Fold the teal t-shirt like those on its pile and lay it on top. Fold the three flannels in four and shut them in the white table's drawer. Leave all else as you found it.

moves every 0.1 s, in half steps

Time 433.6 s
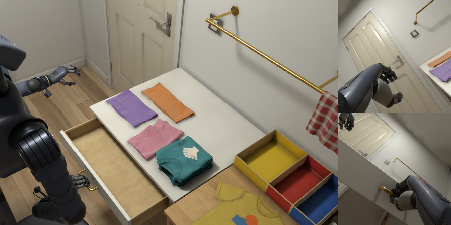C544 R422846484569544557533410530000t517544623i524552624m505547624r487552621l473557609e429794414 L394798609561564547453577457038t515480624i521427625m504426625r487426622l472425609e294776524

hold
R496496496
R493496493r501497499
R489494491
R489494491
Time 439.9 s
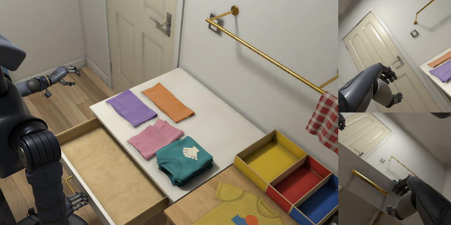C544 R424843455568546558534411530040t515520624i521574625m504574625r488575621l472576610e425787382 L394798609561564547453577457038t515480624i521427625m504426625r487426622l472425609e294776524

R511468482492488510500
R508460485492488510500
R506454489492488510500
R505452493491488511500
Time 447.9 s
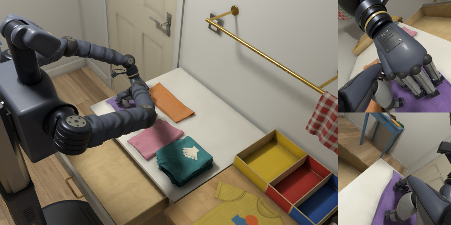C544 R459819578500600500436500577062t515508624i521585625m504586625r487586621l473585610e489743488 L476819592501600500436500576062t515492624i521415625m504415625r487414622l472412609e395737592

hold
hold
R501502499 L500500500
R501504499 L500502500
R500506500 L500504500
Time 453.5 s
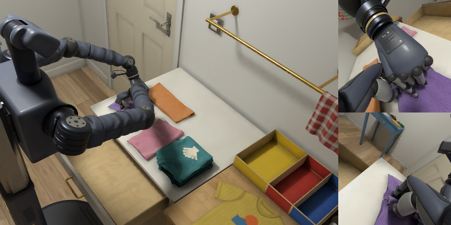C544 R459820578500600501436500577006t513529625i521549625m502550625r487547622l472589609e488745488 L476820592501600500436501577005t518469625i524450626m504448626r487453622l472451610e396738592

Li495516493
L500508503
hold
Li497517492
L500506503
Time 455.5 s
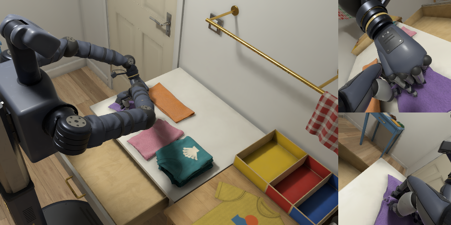C544 R459820578500600500436500577005t512529625i521549625m502550625r487547622l472589609e489745488 L476819592500600500436500577004t517468625i520448626m505449626r487453622l472451610e396737592

R500486497499500501500e504500496 L500486503
R499482499 L500484503
R499478499 L499480501
R499476499 L499476501
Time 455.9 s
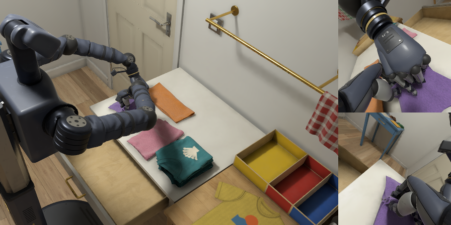C544 R459816578500600500436500577006t512529625i521549625m502550625r487547622l472589609e490744487 L476816592500600500436500577003t517467625i519448626m505449626r487453622l472451610e395735593

R499472499 L499472501
R499470499 L499468499
R499466499 L499466499
R497464497 L497464500
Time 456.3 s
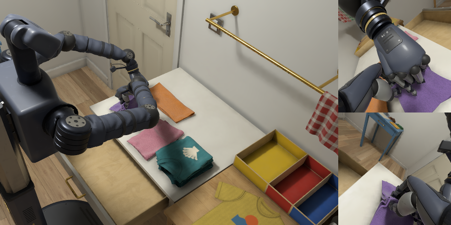C544 R459810578500600500436500577005t512529625i521549625m502550625r487547622l472589609e492741486 L476810592500600500436500577003t517467625i519448626m505449626r487453622l472451610e393731595

R497466497 L497462500i500519492
R497466497 L499464499
R497466497e511476498 L499466499
R496468496e511474498 L497468497
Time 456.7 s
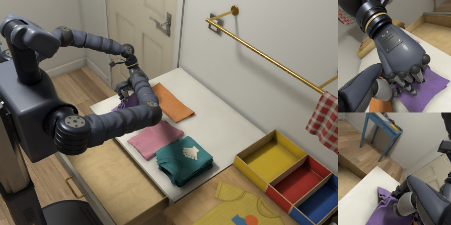C544 R459803577500600500436500577006t512529625i521549625m502550625r487548622l472589609e495736486 L475803591500600500436500577003t517467625i520448626m505449626r487453622l472451610e390727597

R496468496 L497466497
R495466494 L496466496
R496466493 L496466496
R496466493 L496466496
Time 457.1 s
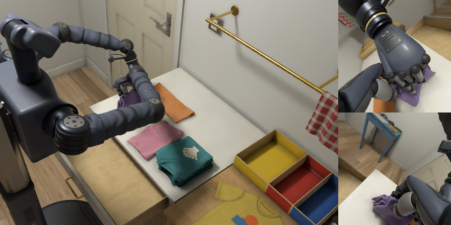C544 R458796576500600500436500577006t512529625i521549625m502550625r487548622l472589609e497732485 L474796591500600500436500577003t517468625i520448626m505449627r487453622l472451610e388723598

R496466493 L497464494
R495468494 L495468494
R496480496 L497480497
hold
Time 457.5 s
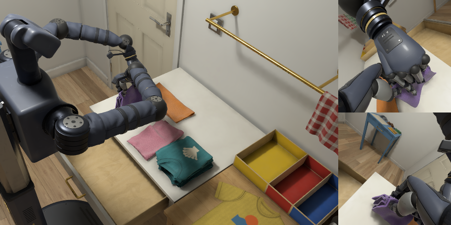C544 R457789575500600500436500577006t512529625i521549625m502550625r487548622l472589609e499728484 L473788589500600500436500577003t517468625i520448626m505449627r487453622l472451610e386719599

L500500500
hold
hold
hold
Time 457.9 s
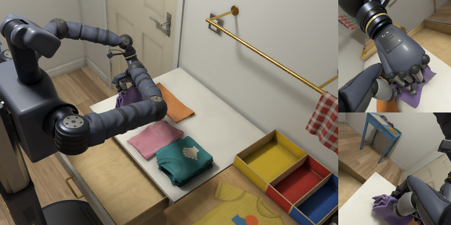C544 R457789575500600500436500577006t512529625i521549625m502550625r487547622l472589609e499728484 L473789589500600500436500577003t517468625i520448626m505449626r487453622l472451610e386719599

hold
hold
hold
hold
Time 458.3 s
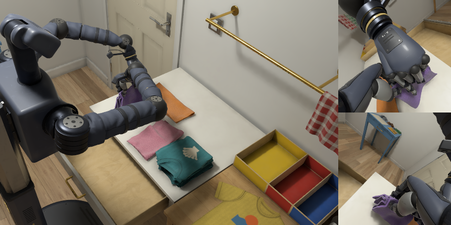C544 R457789575500600500436500577006t512529625i521549625m502550625r487547622l472589609e499728484 L473789589500600500436500577003t517468625i520448626m505449626r487453622l472451610e386719599

hold
R499498496 L499498496
R494494476497500497500 L495496477497500497500
R490490453493500493500e521470481 L489492456495500494500
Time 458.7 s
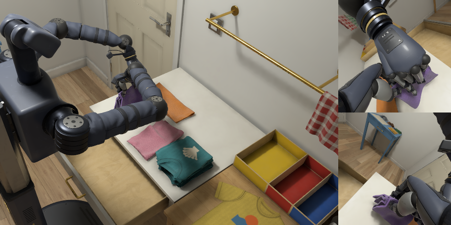C544 R457789574500600500436500577006t512529625i521549625m502550625r487547622l472589609e500727483 L473788588500600499436500577003t517468625i520448626m505449627r487453622l472451610e385719600

R487490441490500492500e524464476 L489490443492500494500
R487492441492502494500 L489490440492502494500
R489494440492502494500 L489494440492502491500
R492494440490500492500 L492496440490500492500
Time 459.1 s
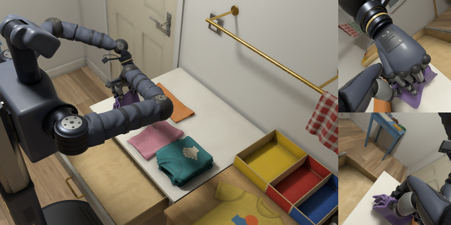C544 R454787562505600494436508577005t512529625i521548625m502550625r487547622l472589609e505721478 L471787576505600494437508577003t517467625i520448626m505449627r487453622l472451610e380719601

R493496439490500492500 L493498439490500492500
R492498437490500492500 L495498437492500494500
R493498436490500492500 L496498436492500494500
R496498436490500492500e514472477 L496498436492500491500
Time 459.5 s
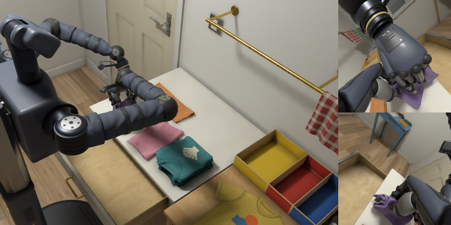C544 R453786546512598487437518576005t512529625i521548625m502550625r487547622l472589609e508717472 L470786561510599487437516576003t517467625i520448626m505449627r487453622l472451610e378720601

R497498438492500494500 L498500435492500491500
R499500436492500494500 L498502435490500492500
R500502432490500492500 L500502432490500492500
R501504429489502494500 L502504428490500492500
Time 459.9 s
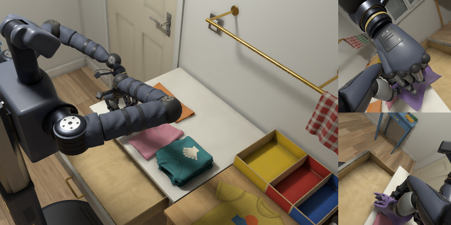C544 R453786534516597482438524575005t512528625i521548625m502549625r487547622l472589609e511712466 L469786548515597482438524575003t517467625i520448626m505449627r487453622l472451610e378722601

R502504425490502492500 L505506425490500492500
R505508422490500492500r501497498 L505508422490500492500
R505510420490500492500e510486467 L507510418490500492500
R508514417489500491500 L508514417490500492500
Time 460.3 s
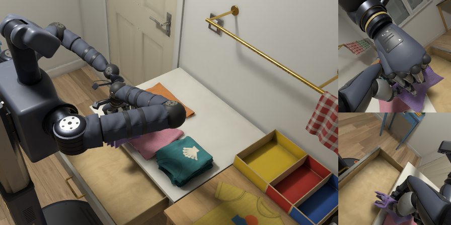C544 R454788515522594474440533573005t512528625i521548625m502549625r487547622l472589609e514710458 L471788529521594474440533573003t517467625i520448626m505449627r487453622l472451610e385724599

R510516416490500492500 L508516417492500491500
R510518416489500494500 L510518416492500491500
R511518417490500492500 L513518416490500492500
R512518418490500492500 L512520418490500492500
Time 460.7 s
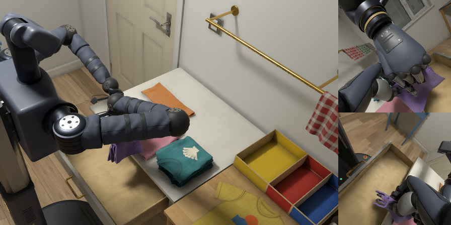C544 R457791497527591468442542570005t512528625i521548625m502549625r487547621l472589609e517710448 L474791510526591468442542570003t517466625i520447626m505449627r487453622l472451610e398724594

R514520420490500492500 L514520423490500492500
R514520423490500492500 L514520426490500492500
R513522428489500491500e503504462 L513522428492500491500e563512456
R515522433489500491500e502502466 L516522434492500491500e555522456
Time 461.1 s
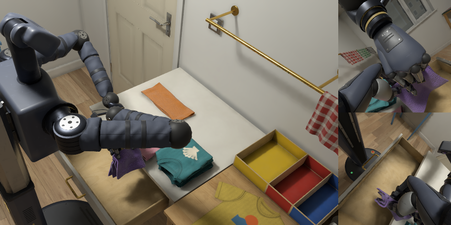C544 R460796480532587462444549567005t512528625i521548625m502549625r487546621l472589609e518712437 L477796493531587462445549567003t517466625i520447626m505448627r487453622l472451610e412725586

R516520440490500492500 L517522441490500492500e531542466
R517520447490500492500e499520457 L515522446490500492500t501471488e510566472
R515522451490500492500e498534453 L515524451493498493500e503570473
R516524455492500494500e495538450 L516524455493498493500e500568470
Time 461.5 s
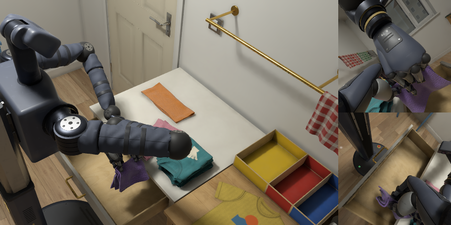C544 R464801467536582456447557563005t513528625i521547625m502549625r487546621l472589609e518716428 L481801481536583457447556564003t517466625i520447626m505448627r487453622l472451610e417737579

R516526458492502494500e492536453 L516524458492500494500e499564469
R516526458493502493500e491528460 L516526461492500494500
R516526461493500493500e491526460 L516528461493500493500
R515528462492500494500e489528461 L515530462493500493500
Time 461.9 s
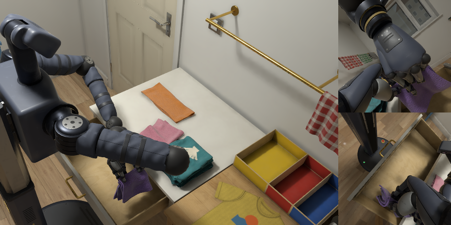C544 R468806458540578452450562560005t513528625i521547625m502549625r488546621l472589609e516723418 L485806472540578452450562561003t517466625i520447626m505448628r487453622l472451610e416750571

R514530465492500494500e486532464 L514530465492500494500e492558461
R514532468493500493500e487530468 L514532468492498494500
R514534471493500493500m502492497e490524477 L514534471493498495500
R514534471492500494500 L516534472493500493500
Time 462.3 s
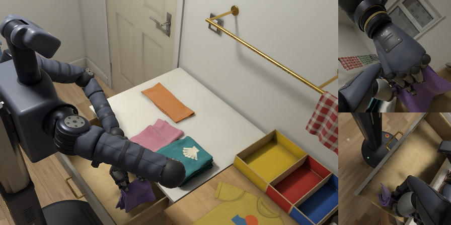C544 R471813451543573448453568557005t513528625i521547625m502549625r488546621l472589609e513729411 L488813465543574448452567557003t517465625i520446626m505448628r487453622l472451610e417759563

R514534474492500494500e492520485 L515534475493500493500e518516457
R514532479495500494500e490524482 L514534479495500494500e505526461
R508520488e492516488 L508520488496500496500e501518475
R502506496499500499500e497506497 L502506496
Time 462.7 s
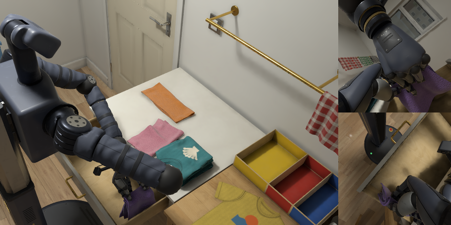C544 R474819446546570445456572554005t513528625i521547625m503548625r488546621l472589609e512733408 L491819460545570445456571554003t517465625i520446627m505448628r487453622l472451610e420762555

Rt505531489
hold
hold
Rm502492496
